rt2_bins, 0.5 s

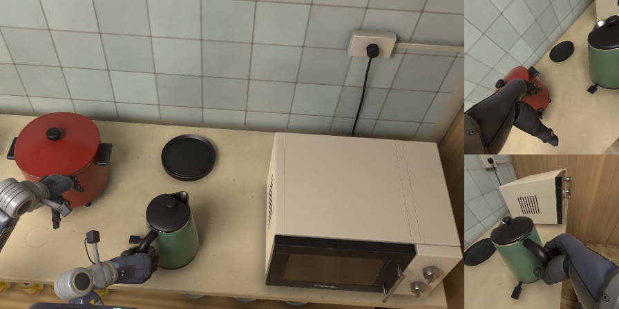R 426 7 144, 72 -2 -70, -3 -100 -1, 13, tips 15 32 125, 21 62 126, 4 58 126, -13 63 122, -28 61 109. L 503 209 217, 0 -1 -100, -96 26 0, 96, tips 15 12 123, 21 -106 124, 4 -106 125, -13 -107 122, -28 -104 102. Camera -155 -216 1380, 60 0 -80, 6 -100 4

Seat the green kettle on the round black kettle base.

0 128 128 128 128 128 128 254 128 135 128 128 122 127 128 128 128 128 132 127 129 123 128 128 128 128 128 128 128 0 128 128 128 128 128 128 128 128 128 128 128 128 128 128 128
